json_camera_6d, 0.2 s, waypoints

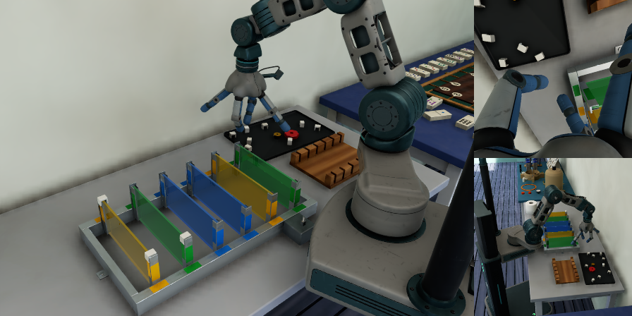R 19 -100 1219, -5 84 53, -40 48 -78, 27, tips 0 -23 158, 124 0 138, 0 23 157, -124 0 138. Base. Camera 692, 2 -84 -54
{"arm": {"position": [0.019, -0.100, 1.219], "rotation": [0.916, 0.248, -0.315, -0.399, 0.475, -0.784], "gripper": 0.027, "thumb": [0.000, -0.023, 0.158], "index": [0.124, 0.000, 0.138], "middle": [0.000, 0.023, 0.157], "ring": [-0.124, 0.000, 0.138]}, "base": [0.000, 0.000, 0.000]}

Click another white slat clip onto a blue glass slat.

{"arm": {"position": [0.029, -0.098, 1.272], "rotation": [0.936, 0.218, -0.276, -0.350, 0.493, -0.797], "gripper": 0.027, "thumb": [0.000, -0.023, 0.158], "index": [0.124, 0.000, 0.138], "middle": [0.000, 0.023, 0.157], "ring": [-0.124, 0.000, 0.138]}, "base": [0.000, 0.000, 0.000]}
